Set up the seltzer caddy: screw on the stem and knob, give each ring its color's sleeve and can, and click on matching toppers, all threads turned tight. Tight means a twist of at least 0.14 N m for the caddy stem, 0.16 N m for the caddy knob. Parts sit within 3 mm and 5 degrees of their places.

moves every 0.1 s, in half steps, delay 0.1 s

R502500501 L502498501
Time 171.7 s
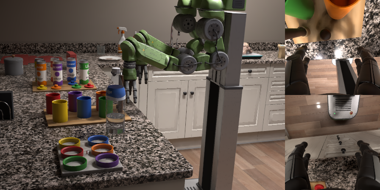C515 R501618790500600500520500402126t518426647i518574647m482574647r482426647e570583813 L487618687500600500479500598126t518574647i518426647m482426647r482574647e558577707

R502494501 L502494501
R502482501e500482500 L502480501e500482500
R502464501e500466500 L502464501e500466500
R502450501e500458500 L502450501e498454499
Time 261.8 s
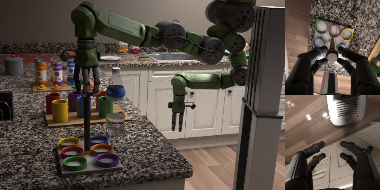C515 R551662703500600500484500401040t518472647i518528646m482528646r482472646e628588700 L454576550500600500451500587025t519520646i518479646m482479646r482521646e525529577

L502498500500548500500t500497501i500503501m500503501r500497501
Re496500500 L502498502500576500500t500498502i500501502m500496502r500504502e492518497
L502498502500600500500t500496501
L502498502500612500500t500489496i500517494m500517494r500483494
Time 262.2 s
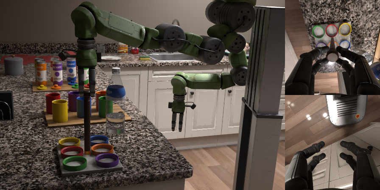C515 R551662703500600500484500401040t518472647i518528646m482528646r482472646e628588700 L454576549500600500502500600015t519515647i518485647m482481647r482519647e524532577

L504498502500614500500t500499500i500501500m500503500r500497500
L504498502500614500500m500502501r500498501e496506500
L504498500500614500500t499503501i500496501r500498501
L504498502500616500500t499502500i500498500r500497500e496500498
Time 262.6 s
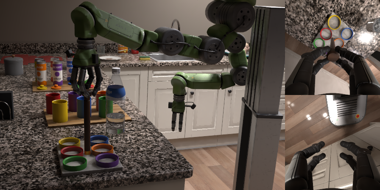C515 R551662703500600500484500401040t518472647i518528646m482528646r482472646e628588700 L454576549500600500575500567013t519514647i518485647m482485647r482516647e524534577

L502498502500616500500i500499500r500497499e498498500
Re498502500 L502498502500614500500r500497499e500494500
L502500502500614500500t500499500
L502498502500614500500i500501500r500497499e496502498
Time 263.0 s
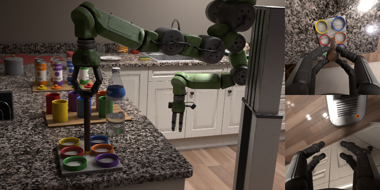C515 R551662703500600500484500401040t518472647i518528646m482528646r482472646e628588700 L455576549500600500600500500016t518516647i518484647m482485647r482515647e524534577

Re498500500 L502498502500614500500m500501499e498496500
L502498500500616500500
L502498502500616500500t500498499i500502499e498504500
L502498502500616500500e498500500
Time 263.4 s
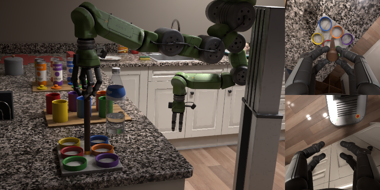C515 R552662703500600500484500401040t518472647i518528646m482528646r482472646e628588700 L454576549500600500559500419015t519515647i518484647m482486646r482514647e523535577

Re498502500 L504498502500614500500e500496502
L504498502500614500500i500502500e498500500
L502498500500614500500i500503500r500498499e498502500
L502498500500616500500t499499500e498500500
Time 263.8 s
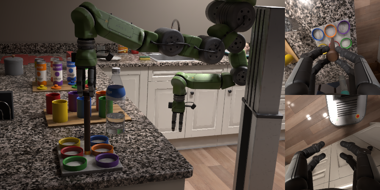C515 R551662703500600500484500401040t518472647i518528646m482528646r482472646e628588700 L455577550500600500491500400014t519514646i518485647m482486646r482514647e524535577

L502498502500614500500i500503499e500500500
L502498502500614500500e500500502
L502498502500612500500
Re500500500 L502498502500598502500m500500501e502500500
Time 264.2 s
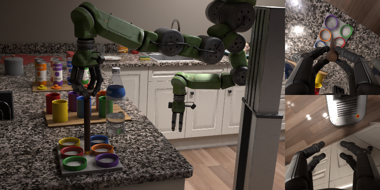C515 R552662703500600500484500401040t518472647i518528646m482528646r482472646e628588700 L454577549500600500420501440014t518514647i518485647m482486646r482514646e523535577

L502498502500578502500i500503499r500499500
L504498500500546500500
Li500504499m500501500
Li500504498
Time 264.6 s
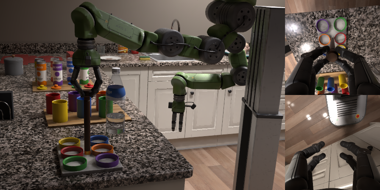C515 R552662703500600500484500401040t518472647i518528646m482528646r482472646e628588700 L455577549500600500402500482013t518514647i518485647m482485647r482514647e523535577

L502498502r500499499
Lt500501499i500501498m500499499r500502499
Lt500508500i500495499m500493499r500509500
L502496502500498500500t500513500i500490499m500488499r500514500
L502496502500496500500i500488500m500487499r500511500
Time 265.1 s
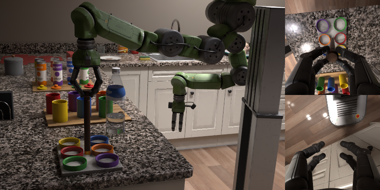C515 R551662703500600500484500401040t518472647i518528646m482528646r482472646e628588700 L454577549500600500402500482017t518517646i518484646m482483647r482516646e523535577

L504498502500492500500t500504500i500493501m500494500r500505500
L504498502500484502500m500499500
L504498500500470502500
L504498500498440500500r500499500
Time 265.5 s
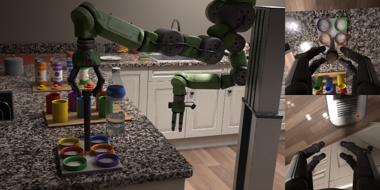C515 R551662703500600500484500401040t518472647i518528646m482528646r482472646e628588700 L454576550500600500403500476036t518526647i518474646m482473646r482526646e524535577

L502498502500414500500
L502498502500400500500
L502498502500398500500
L502498502500398500500e502488502
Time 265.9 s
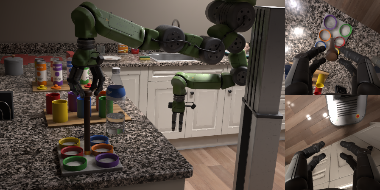C515 R551662703500600500484500401040t518472647i518528646m482528646r482472646e628588700 L454576549500600500430500428036t518526647i518474646m482474646r482526646e525531577

L504496502500398500500e500500500
L504496500500398500500e500500500
L502498502500398500500e500498500
L502498502500398500500e498498500
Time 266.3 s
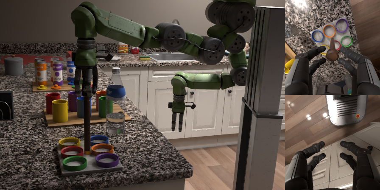C515 R551662703500600500484500401040t518472647i518528646m482528646r482472646e628589700 L455576549500600500497500400036t518526647i518474646m482474646r482526646e525530577

L502498502500400500500e500500500
L502498502500416500500e500502500
L504498502500434500500e500504500
L504498502500462500500
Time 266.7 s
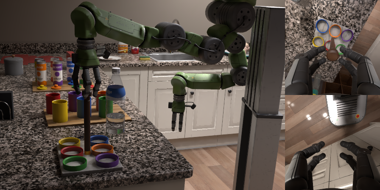C515 R551662703500600500484500401040t518472647i518528646m482528646r482472646e628588700 L454576549500600500562500421036t518526647i518474646m482474646r482526646e525530577

hold
L502498500
hold
hold
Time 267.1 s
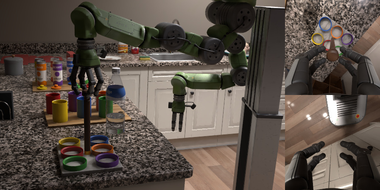C515 R551662703500600500484500401040t518472647i518528646m482528646r482472646e628589700 L454576549500600500574500433036t518526647i518474646m482474646r482526646e525530577

L504498502500502500500t500497500i500502500m500502500r500498500
L504498502500504500500t500492500i500508500m500507500r500492500
L502498502500506500500t500489500i500511500m500511500r500489500
L502498502500512500500t500497499i500504499m500504499r500496499
L502498502500528500500t500487495i500518493m500518493r500482493
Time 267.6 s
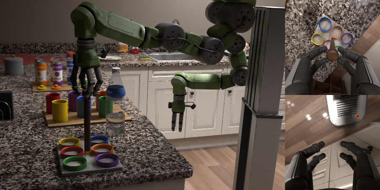C515 R551662703500600500484500401040t518472647i518528646m482528646r482472646e628589700 L454576549500600500572500431022t518518647i518480647m482480646r482519646e524530577

L504498502500544500500t500478489i500531484m500530485r500470485
L504498502500556500500t500475487i500533481m500532482r500468482
L502496502500558502500t500484492i500524488m500521490r500478489
L502496502500544502500t499486494i500521490m500518492r500481491
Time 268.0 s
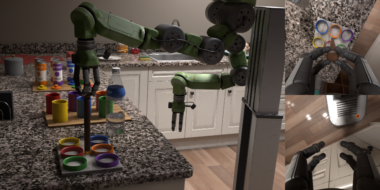C515 R551662703500600500484500401040t518472647i518528646m482528646r482472646e628589700 L454577549501600500550500413007t519512644i518488644m482490643r482511643e524531577

L504496502500528500500t499488495i500520491m500516493r500482492
L504496500498514500500t499489495i500519491m500515493r500483492
L502496500t499490495i500517492m500514494r500485493
L502496502500500500500t499491496i500515493m500512495r500487494
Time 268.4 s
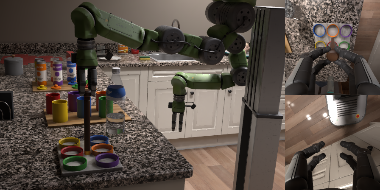C515 R551662703500600500484500401040t518472647i518528646m482528646r482472646e628589700 L454577549500600500528500404008t520512644i518488644m482490643r482511644e524533577

Lt499492497i500515494m500511496r500488495
Li500514495m500510496
L504498500500504500500t499492497i501513495m501509496r501489496
L504498500500530500500t499493497i501512495m501508496r501490496
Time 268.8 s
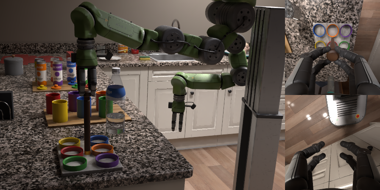C515 R551662703500600500484500401040t518472647i518528646m482528646r482472646e628589700 L454576549500600500528500404009t520512645i518488645m482490644r482511644e524533577

L502498502500552500500t499494497i501511495r501491496
L502498500500542500500t498495498i501510496m501507497r501492497
Li501510496m501506498r501492497
Li501510496m501506498r501493497
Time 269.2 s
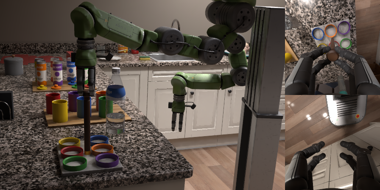C515 R551662703500600500484500401040t518472647i518528646m482528646r482472646e628589700 L454576550501600500503500400009t519512645i518487645m482489644r482512644e524534577

Lt499493497i501512495m501508496r501491496
L502498502500506502500t499491496i501514494m501511495r501488495
L502498502500530502500i501515494m501512495r501487495
L502498500500552500500t499493497i501512495m501509496r501490496
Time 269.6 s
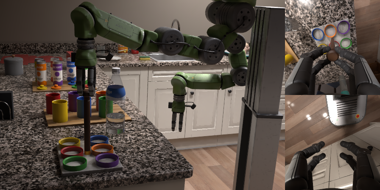C515 R551662703500600500484500401040t518472647i518528646m482528646r482472646e628589700 L454576550500600500500500400009t519512645i518487645m482489644r482511644e524534577

L502498500500542500500t499495498i501509497m501506498r501494498e496500500
Li501509497m501506498r501494498
Lt499494497i501511495m501508496r501492496
Lt499493496i501513494m501510495r501490495
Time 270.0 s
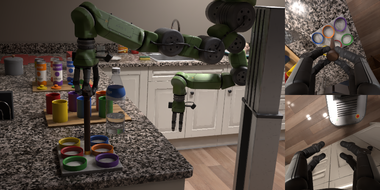C515 R552662703500600500484500401040t518472647i518528646m482528646r482472646e628588700 L454576550500600500475500403009t519512645i518487645m482489644r482512644e524535577

L502498500500504500500t499494497i501512495m501509496r501491496
L502498500500530500500t499491496i501515493m501512495r501488495e498498502
L502498500500552500500t499488495i501519491m501516493r501483493
L502498500498542500500t499487494i501520490m501517492r501483492
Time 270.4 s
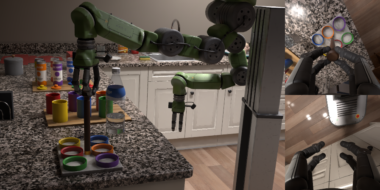C515 R552662703500600500484500401040t518472647i518528646m482528646r482472646e628588700 L454577550500600500462500408009t519512645i518488644m482489644r482511644e523535577

Lt499490496i501516493m501513494r501487494
Li501517492m501515493r501486493
Li501518492m501515493r502485493
L502498500500504500500i502516493m502514494r502487494
Re498502500 L502498500500530500500t498491496i502516493m502513494r502487495e502492500
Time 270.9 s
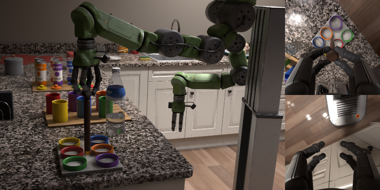C515 R552662703500600500484500401040t518472647i518528646m482528646r482472646e628588700 L454577550500600499450500414008t519512645i518488644m482489644r482511644e523535577

L502498500500552500500i502515493m502513494r502488495
L502498500500542500500i502515493m502512494r502488495
Lt499492496i502515493m502512494r502488495
Li502515493m502512494r502488495
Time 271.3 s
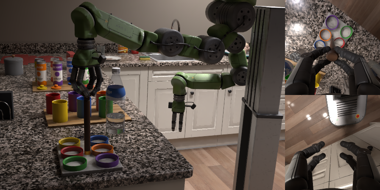C515 R552662703500600500484500401040t518472647i518528646m482528646r482472646e628588700 L455577550500600500429500429008t519512645i518487645m482489644r482511644e523535577

Li502515493m502512494r502488495
L502498500500504500500i502516493m502513494r502488495
L502498500500530500500t499491496i502516493m502513494r502488495e500496500
L502498500500552500500i502516493m502514494r502487495
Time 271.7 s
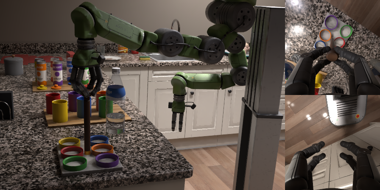C515 R552662703500600500484500401040t518472647i518528646m482528646r482472646e628588700 L455577550500600500426500433009t519512645i518487645m482489644r482511644e523535577

L502498500500540500500i502517493m502514494r502487495
L502498500500516500500i502516493m502513494r502487495
Li502516493m502513494r502487495
Lt498491496i502515493m502513494r502488494
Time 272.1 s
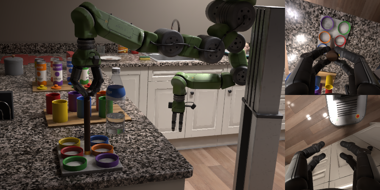C515 R552662703500600500484500401040t518472647i518528646m482528646r482472646e628588700 L455577550500600500412500452008t519512645i518487645m482489644r482511644e523535577

L502498500500504502500t498492496i502515493m502513494r502488494
Re498502500 L502498500500530500500i502515493m502512494r502489495e502494500
L502498500500552500500i502516493m502513494r502488495
L502498500500540500500t499491496i502516493m502513494r502488495
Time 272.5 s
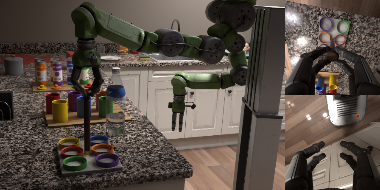C515 R552662703500600500484500401040t518472647i518528646m482528646r482472646e628588700 L455577550500600500406500465009t519512645i518488644m482489644r482511644e524535577

L502498500500516500500t499492496i502515493m502512494r502489495
Lt499490496i502517492m502514493r502486494
Li502517492m502514493r502487494
L502498500500504500500i502517492m502515493r502486494
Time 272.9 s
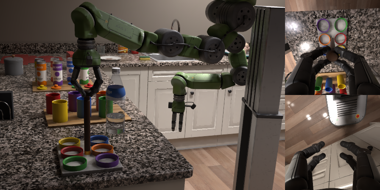C515 R551662703500600500484500401040t518472647i518528646m482528646r482472646e628588700 L455577550500600500403500477008t519512645i518488644m482489644r482511644e523535577

L502498500500528500500i502517492m502514493r502487494
L502498500500552500500t498491496i502517493m502514494r503487495
L502498500500542500500i503516493m502513494r503488495
Li503516493m503513494r503488495
